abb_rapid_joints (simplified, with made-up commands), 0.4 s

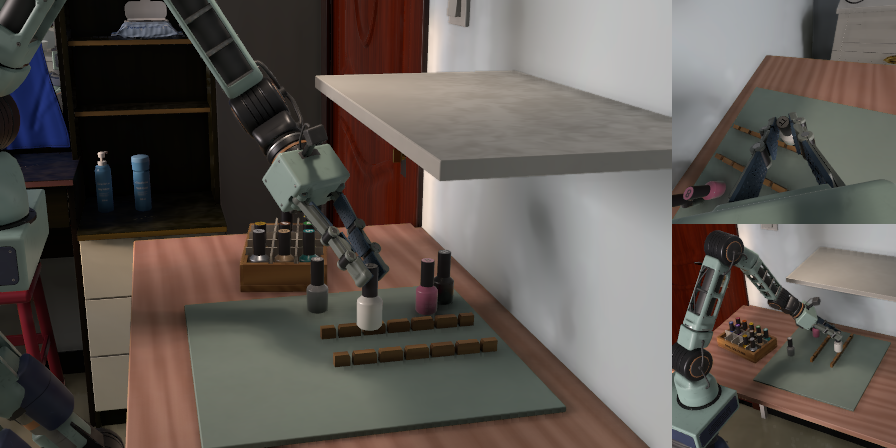R joints 16 28 4 120 -102 34 136, 549 -269 151, 41 -63 -66, -84 -54 0, 20. Torso joints 319. Base. Camera 290 -1277 536, 20 93 -30, 98 -21 0
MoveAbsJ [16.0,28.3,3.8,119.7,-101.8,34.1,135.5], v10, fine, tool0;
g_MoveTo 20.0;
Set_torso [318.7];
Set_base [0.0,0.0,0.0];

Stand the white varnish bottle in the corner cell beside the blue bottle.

MoveAbsJ [8.4,21.1,8.8,127.0,-95.7,39.2,134.8], v300, fine, tool0;
g_MoveTo 12.4;
